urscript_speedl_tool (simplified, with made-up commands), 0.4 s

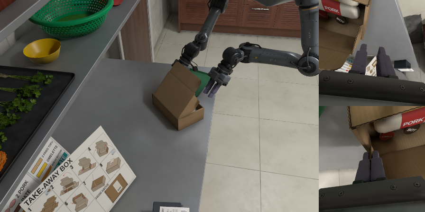R 14 1031 1343, -57 74 -35, 47 -5 -88, 6. L 194 949 1133, -50 82 -28, 57 7 -82, 24. Base. Camera 1155, -3 67 74, 100 5 0

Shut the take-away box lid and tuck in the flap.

right: speedl(in_tool([0.000, 0.000, 0.000, 0.00, 0.00, 0.00]), a=5)
right: rq_move(254)
left: speedl(in_tool([-0.135, -0.056, -0.076, 0.15, 0.25, 0.03]), a=5)
left: rq_move(254)
set_base([0.000, 0.000, 0.000])
